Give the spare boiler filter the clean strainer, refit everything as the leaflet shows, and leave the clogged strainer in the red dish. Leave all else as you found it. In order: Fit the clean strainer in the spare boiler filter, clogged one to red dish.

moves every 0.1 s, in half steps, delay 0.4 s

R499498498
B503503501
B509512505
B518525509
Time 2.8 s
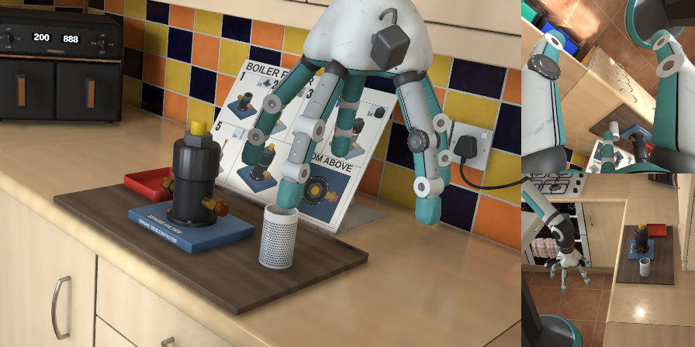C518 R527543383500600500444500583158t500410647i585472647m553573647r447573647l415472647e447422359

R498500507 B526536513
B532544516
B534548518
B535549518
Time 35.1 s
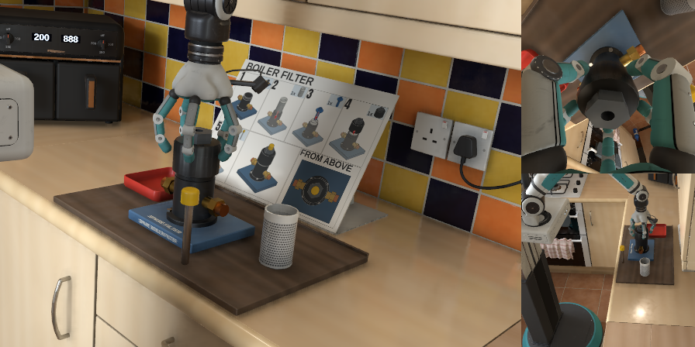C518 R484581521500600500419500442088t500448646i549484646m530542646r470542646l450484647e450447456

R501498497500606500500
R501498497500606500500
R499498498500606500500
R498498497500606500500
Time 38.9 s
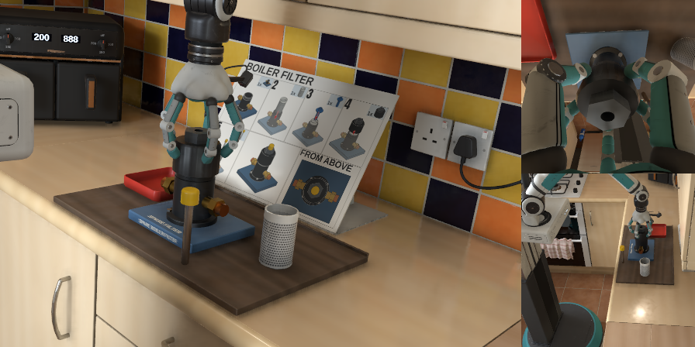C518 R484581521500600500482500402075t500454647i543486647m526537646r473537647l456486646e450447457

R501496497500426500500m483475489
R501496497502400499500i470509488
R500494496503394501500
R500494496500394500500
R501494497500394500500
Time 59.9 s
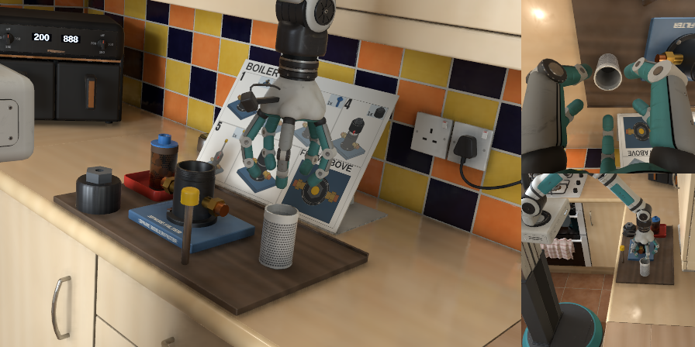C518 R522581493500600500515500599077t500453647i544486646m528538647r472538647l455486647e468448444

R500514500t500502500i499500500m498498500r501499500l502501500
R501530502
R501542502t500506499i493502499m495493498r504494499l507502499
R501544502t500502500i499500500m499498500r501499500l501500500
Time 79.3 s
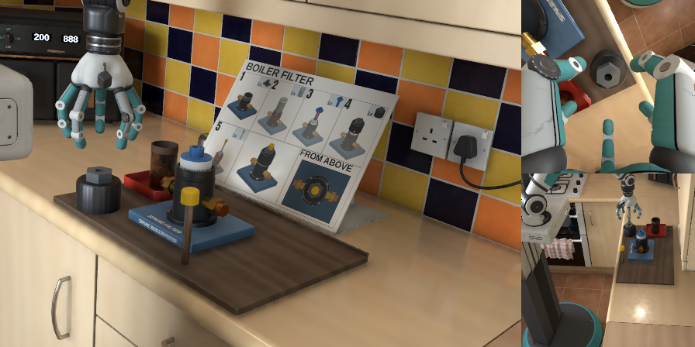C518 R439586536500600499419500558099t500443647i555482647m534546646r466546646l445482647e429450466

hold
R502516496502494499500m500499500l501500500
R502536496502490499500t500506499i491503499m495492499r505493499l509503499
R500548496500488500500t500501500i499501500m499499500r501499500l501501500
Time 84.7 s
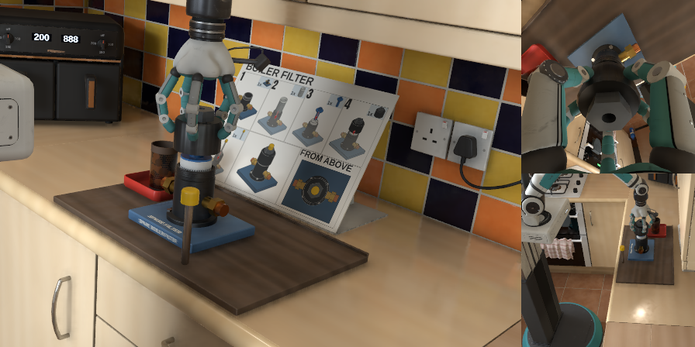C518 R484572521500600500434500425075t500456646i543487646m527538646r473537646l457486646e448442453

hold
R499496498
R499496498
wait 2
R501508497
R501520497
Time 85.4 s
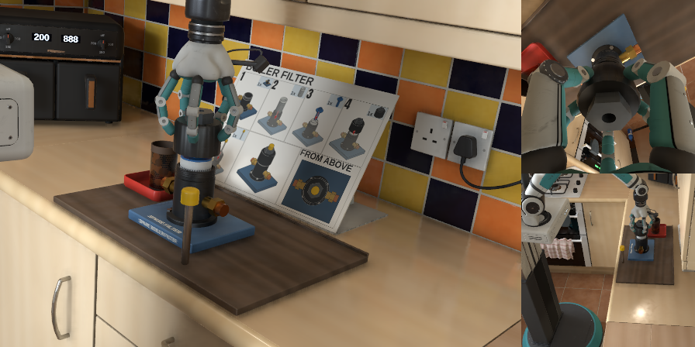C518 R484572521500600500434501425075t500456646i543487646m527538646r473537646l457486646e448442453

R502524499
R500522500
R499518498500500500500
R500516496i471511489r521475488l529510489
R500514496
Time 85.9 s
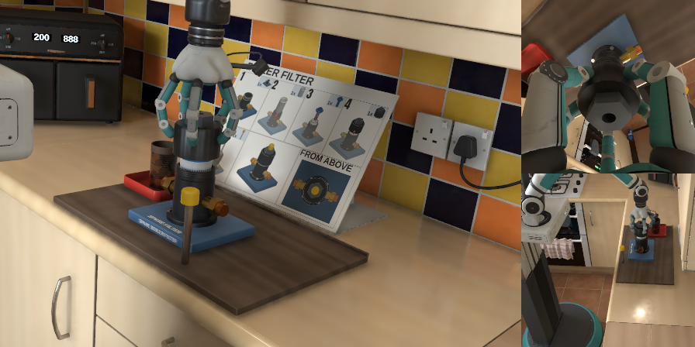C518 R484575521500600500434500425075t500456646i543487646m527538646r473537646l457486646e448444454

R500512496
hold
R498502497
hold
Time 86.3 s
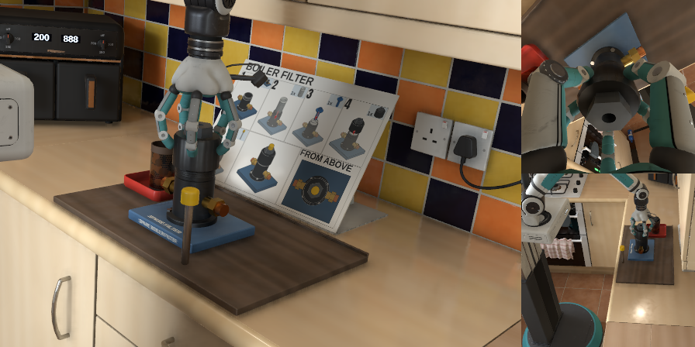C518 R484580521500600500434500425075t500456646i543487646m527538646r473538646l457487646e449446456

hold
R498502497500542500500
R498502497500586500500
R498502497500606500500
R498502497500606500500
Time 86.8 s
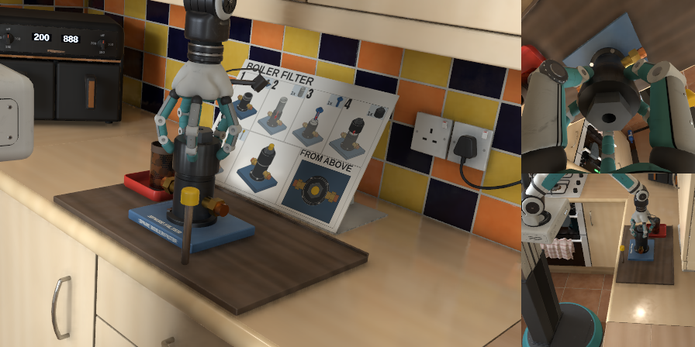C518 R484581521500600500434500425075t500456646i543487646m527538646r473538646l457487646e450447457

R498502497500606500500
R498502497500608500500
R496502498500608500500m479475488r521475488
R496502498500606500500
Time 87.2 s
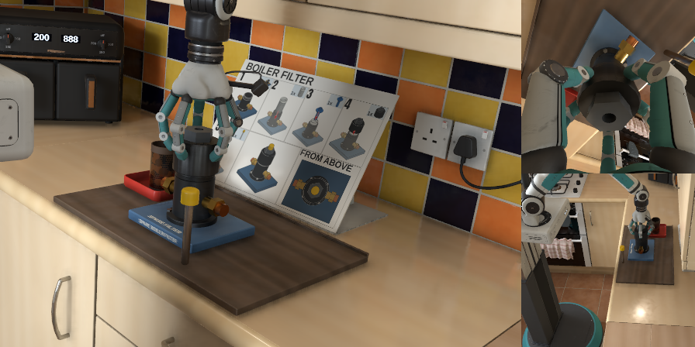C518 R484581521500600500403500474075t500456646i543487646m527537646r473538646l457487646e450447457

R497502499500606500500
R497502499500608500500
R497502499500608500500
R497502499500606500500
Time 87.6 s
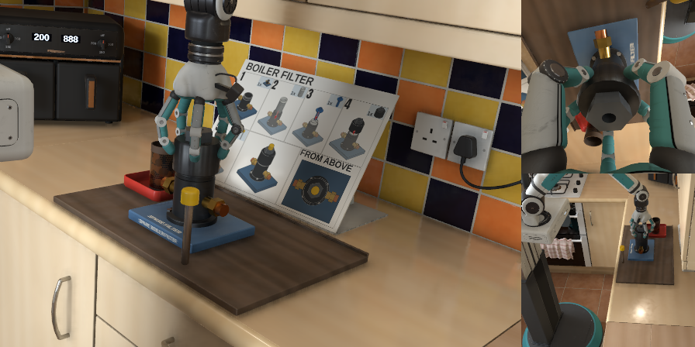C518 R484581521500600500413500549075t500456646i543486646m527537646r473538646l457487646e450447457

R497502499500606500500
R497502499500606500500
R499502498500608500500
R500502500500608500500
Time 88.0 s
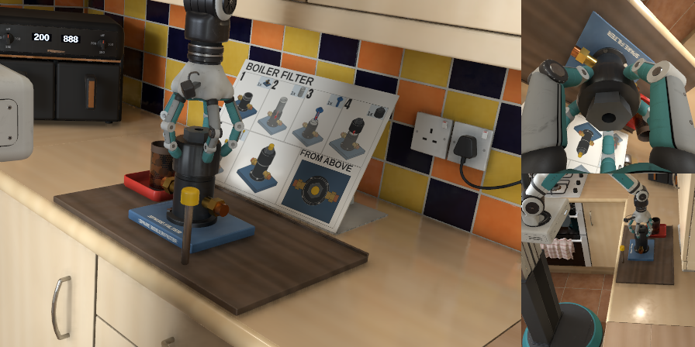C518 R484581521500600500473500596075t500456646i543486646m527537646r473538646l457487646e450447457

R500502500500606500500
R500502500500606500500
R499502498500608500500i472512488m478475487
R499502498500608500500
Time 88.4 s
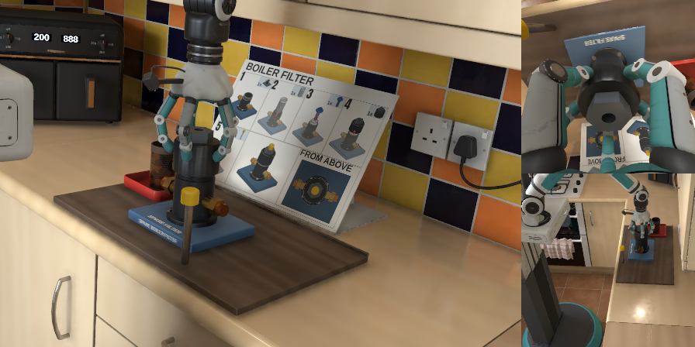C518 R484581521500600500548500588075t500456646i543486646m527537646r473538646l457487646e450447457

R501502497500606500500
R501502497500606500500
R501502497500606500500
R501502497500608500500
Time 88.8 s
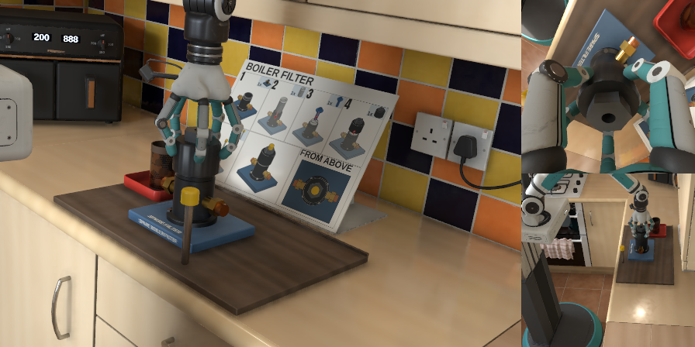C518 R484581521500600500596500529075t500456646i543487646m527538646r473538646l457487646e450447457

R501502497500608500500
R500502496500606500500
R500502496500606500500
R500502496500608500500
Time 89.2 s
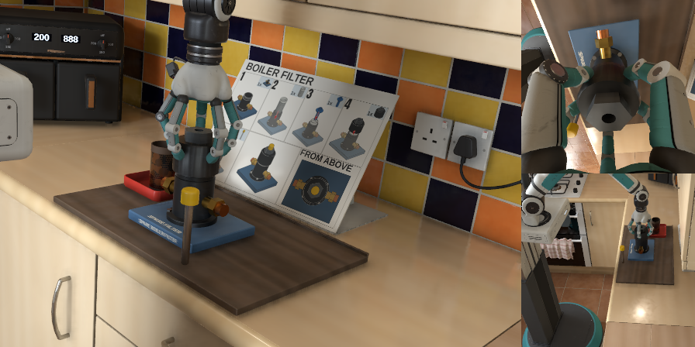C518 R484581521500600500589500454075t500456646i543487646m527538646r473538646l457487646e450447457

R500502496500608500500
R499502494500600500500
R499502494500564500500
hold
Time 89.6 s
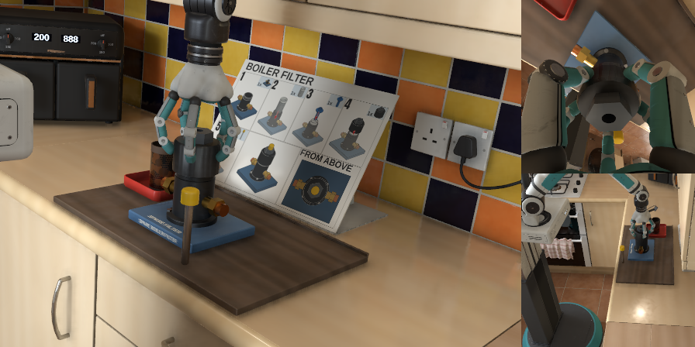C518 R484581521500600500531500405075t500456646i543487646m527538646r473538646l457487646e450447457

hold
hold
Rt500511497i485506496m489487496r512487496l515506496
Rt500501500i499500500m500499500r500500501l501500500
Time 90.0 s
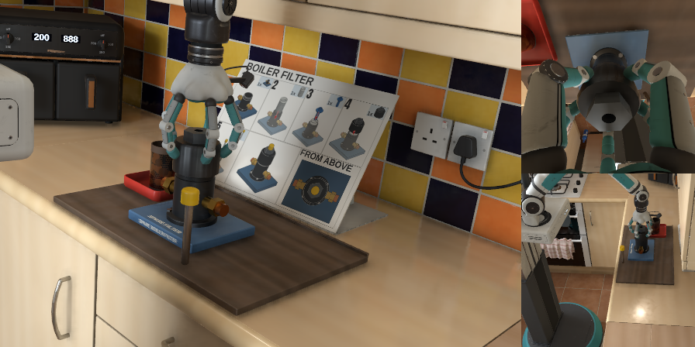C518 R484581521500600500474500403075t500456646i543487646m527538646r473538646l457487646e450447457

Rt500499500i501500500m500501500r500501500l499500500
hold
Rt500500499m500501500r500500499
Rt500499500i501500500r500501500l499500500
Rt500495500i504499500m502504500r497504500l496499500
Rt500493500i506498500m503505500r496505500l494498500
Rt500494500m503503500r498503500
Rt500498500i502499500m501500500r500501500l498499500
R501498497500478500500r501499500
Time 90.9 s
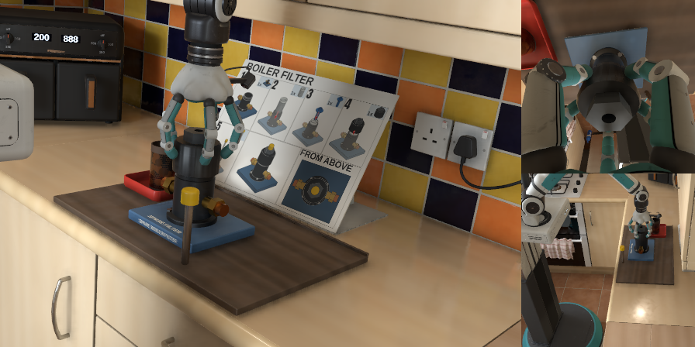C518 R484582521500600500474500403081t500453646i546486646m529540647r471540646l455486646e450447457

R501498497500436500500
R501498497500406500500
R498496497500396500500
R498496497500394500500
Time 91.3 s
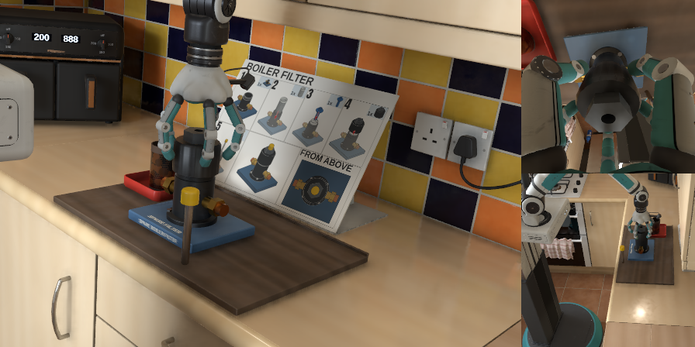C518 R484582521500600500476500403090t500447646i550484646m531543647r469543646l450484646e450447457

R501498497501394502500
R501498497501396502500
R501498497502396499500
R500498496502394499500
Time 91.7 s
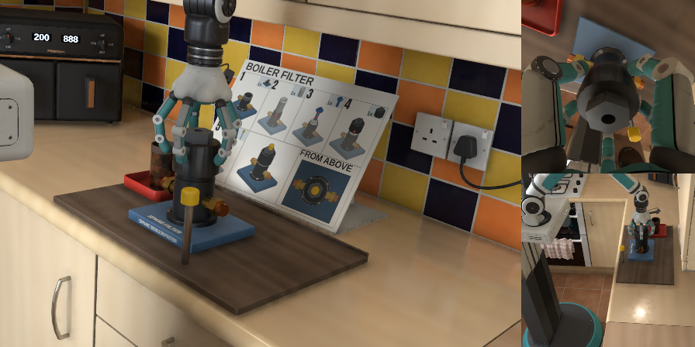C518 R484582521500600499542499409089t500447646i550484646m531542647r469542646l450484646e450447457

R500496496500394500500
R501496497500394500500
R499498498500396500500
R499498498500396500500
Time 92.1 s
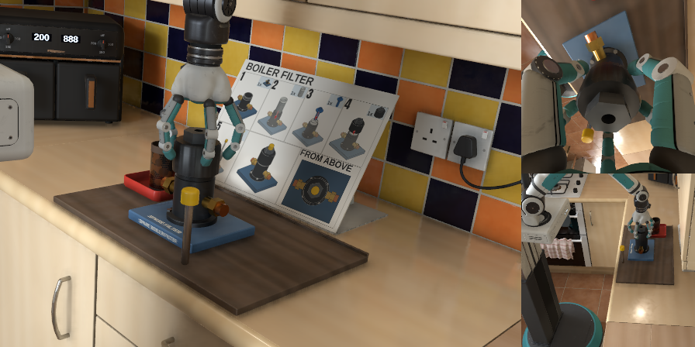C518 R484582521500600500593500464089t500447646i550484646m531542647r469542646l450484646e450447457

R501498497500394500500
R501496497500394500500
R500498496500396500500
R500498496500396500500
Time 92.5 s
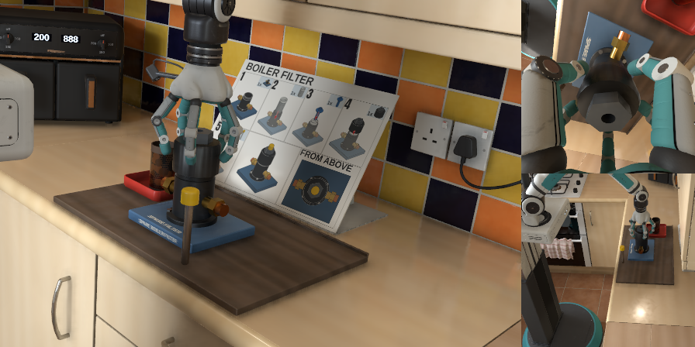C518 R484582521500600500592500540089t500447646i550484646m531542647r469542646l450484646e450447457

R500498496500394500500
R499496498500394500500
R499496498500394500500
R501498497500394500500
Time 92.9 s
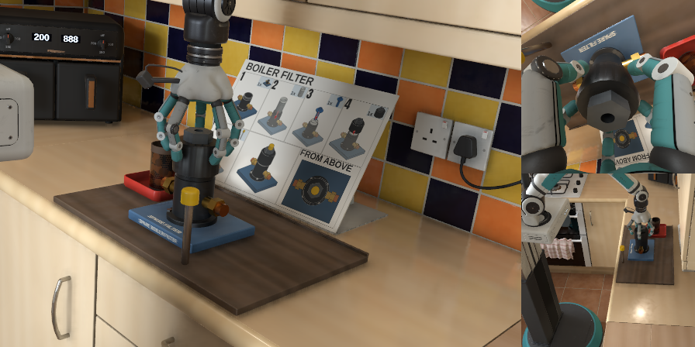C518 R484582521500600500537500593089t500447646i550484646m531542647r469542646l450484646e450447457

R500498496500396500500
R500498496500396500500
R499496498500394500500
R499498498500394500500
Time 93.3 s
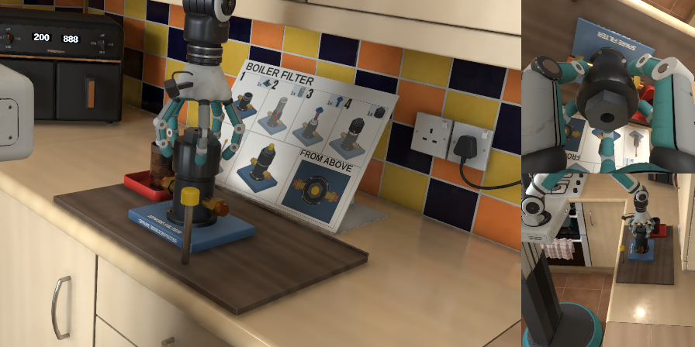C518 R484581521500600500461500592089t500447646i550484646m531542647r469542646l450484646e450447457

R501498497500396500500
R500498496500396500500
R500496496500394500500
R501496497501394502500
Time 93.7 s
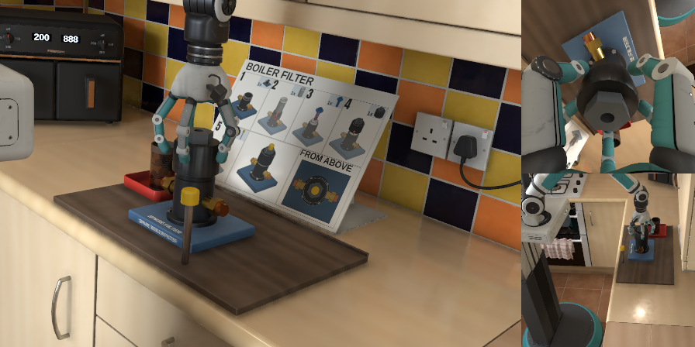C518 R484581521500600500408500538089t500447646i550484646m531542647r469542646l450484646e450447457

R501498497501394502500
R501498497502418499500
R498498497502460499500
hold
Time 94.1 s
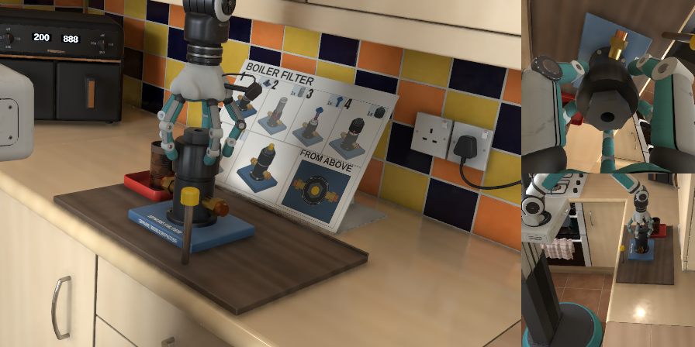C518 R484581521500600499407500463089t500447646i550484646m531542647r469542646l450484646e450447457

hold
R501498497500500500500t500503500i497501500m498497500r502497500l503501500
Rt500505500i495501500m497496500r503496500l505501500
Rm497496500
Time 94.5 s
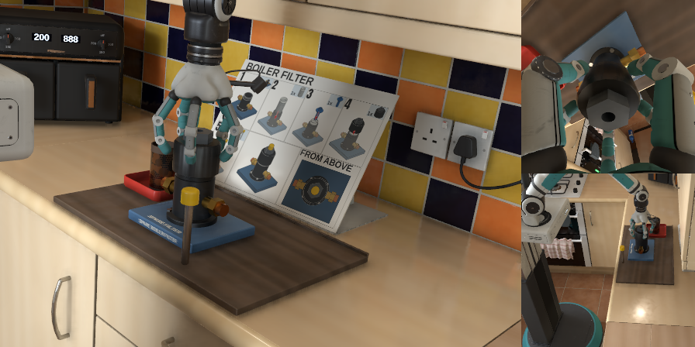C518 R484581521500600500434500425089t500447646i550484646m531542647r469542646l450484646e450447457

Rt500505500i496501500m497496500r503496500l504502500
Rt500504500i496501500m497496500r503496500l504502500
Rt500499500i500500501m499500500r503496500l504502500
Rt500504499i495502499m496495499r503496499l505501499
Rt500513497i483506496m489485495r510486495l516505496
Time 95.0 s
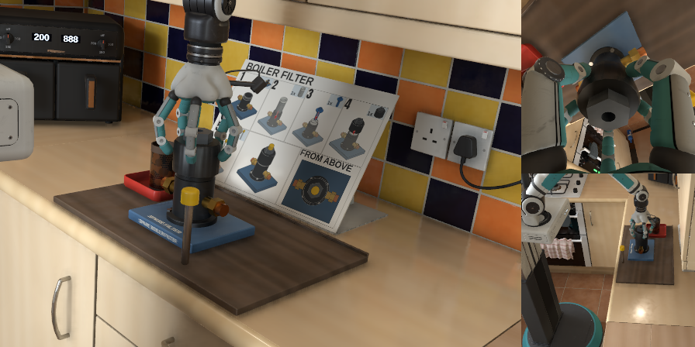C518 R484581521500600500434500425080t500452646i546485646m528539647r472539646l455485646e450447457

Rt500521493i472509490m482476489r517477490l526509490
Rt500523493i469510489m481473488r518475489l529510489
R500496496500524500500i470510489r518475489
R500496496500566500500
R500498496500596500500i471510489
R500496496500604500500
R500496496500606500500
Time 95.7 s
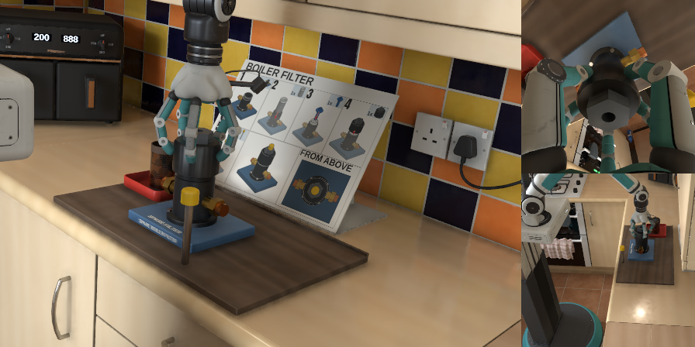C518 R484581521500600500433500426075t500455646i544486646m526537646r474536646l457486646e450447457

R500498496500606500500
R500498496500606500500
R500498496500606500500
R500498496500606500500
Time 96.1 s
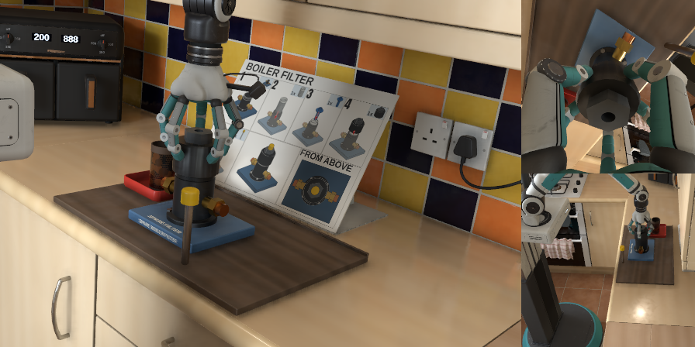C518 R484581521500600500401500484074t500454646i544486646m526537646r474536646l457486646e450447457

R500498496500608500500m483473489
R498498497500608500500
R498498497500606500500
R498498497500606500500
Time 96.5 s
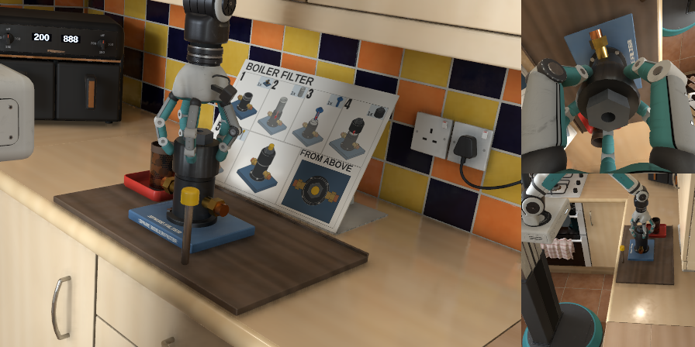C518 R484582521500600500419500559074t500455646i544486646m526537646r474536646l457486646e450447457

R498498497500606500500
R498498497500606500500
R498498497500606500500
R498498497500606500500
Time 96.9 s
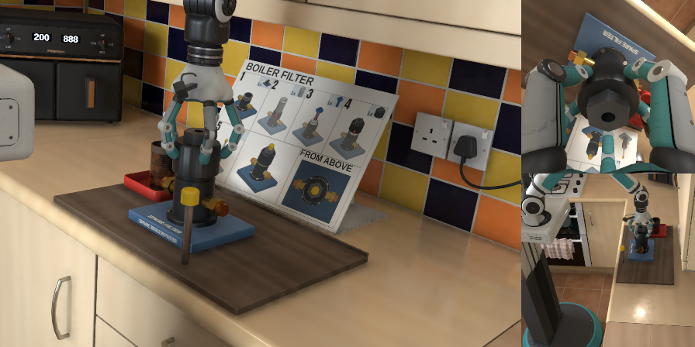C518 R484582521500600500484500599074t500455646i544486646m526537646r474536646l457486646e450447457

R498498497500606500500
R498498497500606500500
R498498497500606500500
R498498497500606500500m484472489
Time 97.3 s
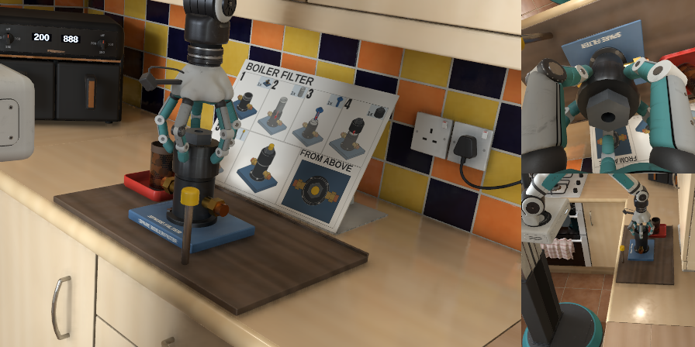C518 R484582521500600500559500581075t500455646i544486646m526537646r474536646l457486646e450447457

R498498497500606500500
R499498498500606500500
R499498498500606500500
R499498498500608500500
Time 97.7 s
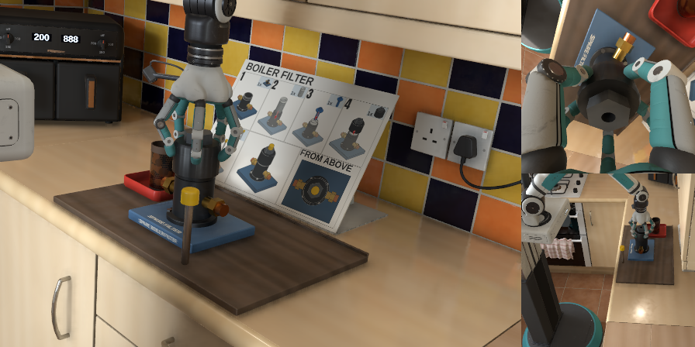C518 R484582521500600500599500516075t500455646i544486646m527537646r474536646l458486646e450447457

R499498498500608500500
R499498498500606500500
R499498498500606500500i471511489m483473488l529508489
R499498498500606500500
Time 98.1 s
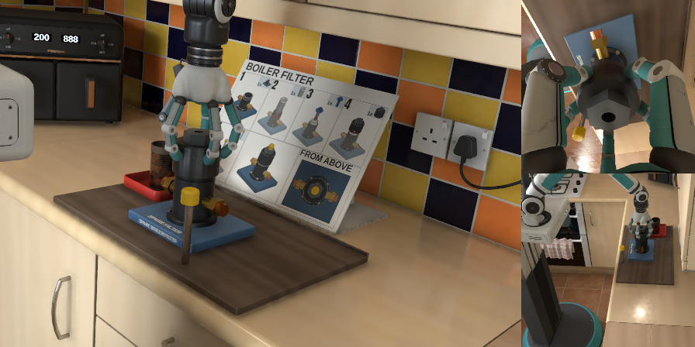C518 R484582521500600500581500442075t500455646i544485646m527537646r474536646l458487646e450447457

R501498497500596500500
R501498497500558500500
R501498497500520500500
hold
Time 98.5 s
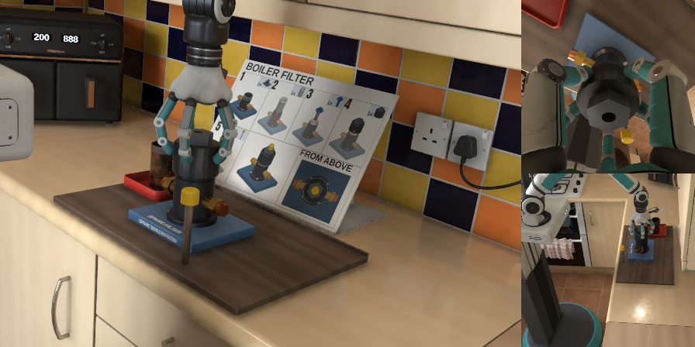C518 R484582521500600500516500401075t500455646i544486646m527537646r474536646l458487646e450447457

hold
Rt500515496i479508493m488480493r513482493l521506494
Rt500504499i494502499m496494499r504495499l506502499
Rt500499500i500500501m501500500r500501500l499500500
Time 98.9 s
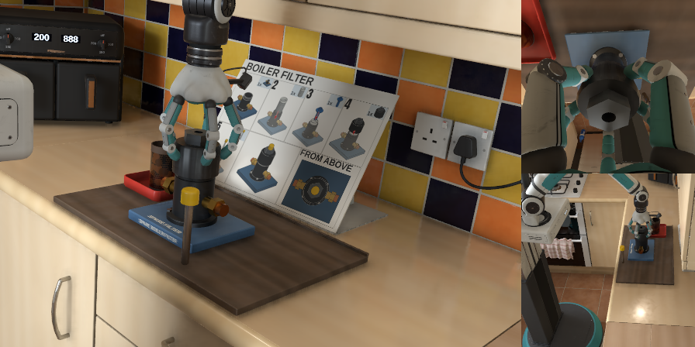C518 R484582521500600500481500402075t500455646i544486646m527537646r474536646l458486646e450447457

Ri501500500
Rt500499500m501500500r500501500
Ri501500500l500500499
Rt500497500i503499500m502502500r499502500l498499500
Rt500495500i505498500m503504500r497504500l495498500
Ri504499500r496504500l495498501
Ri502499500m501502500r497503500
R498498497500492500500r499501500
R498498497500454500500
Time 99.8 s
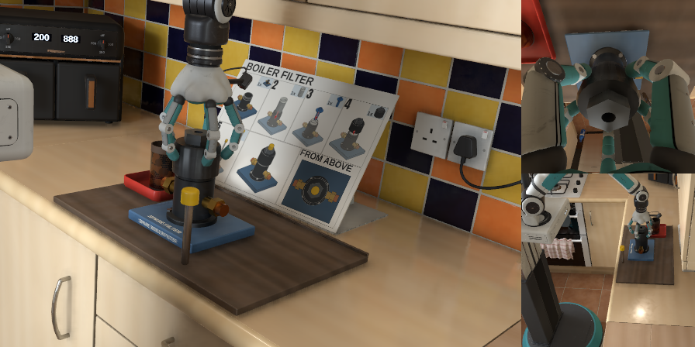C518 R484582521500600500481500402083t500450646i548484646m530541647r472540646l454485646e450447457

R500498496501416502500
R501498497501398502500
R501498497500394500500
R499498498502394499500
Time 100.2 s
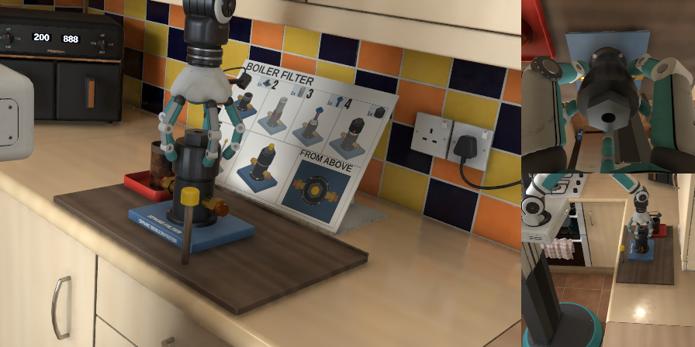C518 R484582521500600499495499400089t500448646i550484646m531543647r469542646l450484647e450447457

R498498497500394500500
R500496496500394500500
R501496497501394502500
R501498497501396502500
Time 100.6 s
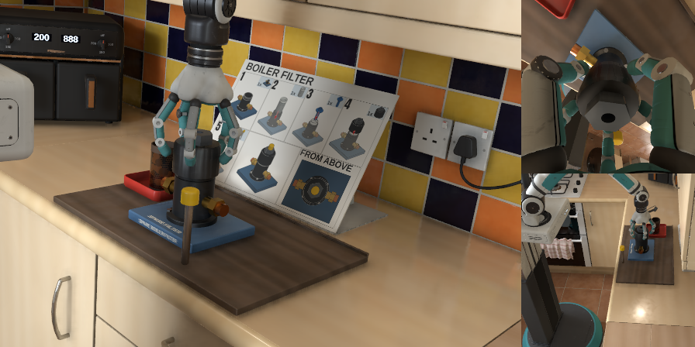C518 R484582521500600500565500424089t500448646i550484646m531543647r469543646l450484647e450447457

R501498497500396500500
R500498496500394500500
R500498496500394500500
R501498497500396500500
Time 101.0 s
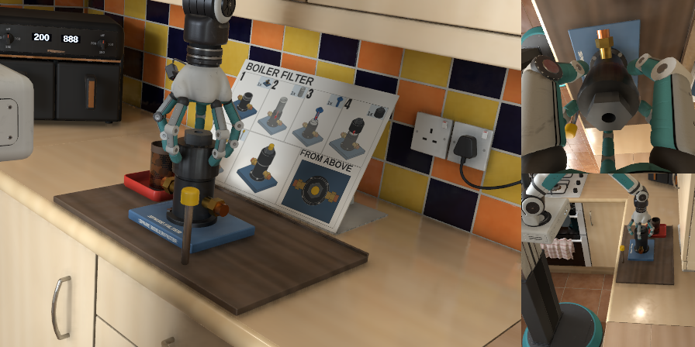C518 R484582521500600500600500492089t500448646i550484646m531543647r469543646l450484647e450447457

R499498498500396500500
R499498498501394502500
R500498496501394502500
R500496496500394500500
